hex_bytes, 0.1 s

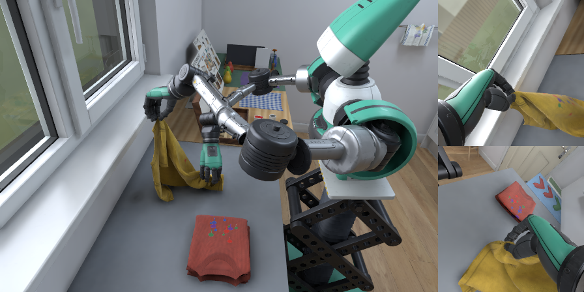R 14 701 825, -1 100 3, 10 3 -99, 0, tips 15 35 124, 21 49 125, 8 50 126, -12 47 122, -28 49 109. L -170 457 835, -24 97 2, 74 20 -64, 0, tips 15 -44 121, 16 -58 126, 5 -57 126, -12 -50 122, -28 -52 109. Base. Camera 783, 2 56 83, 100 -4 0

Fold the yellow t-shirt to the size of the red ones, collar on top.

84778F77B8237F277AFFF8008008008008008008008008008008008008008008007D68307D1800800800FFF800800800800800800800800800800800800800800800800800800
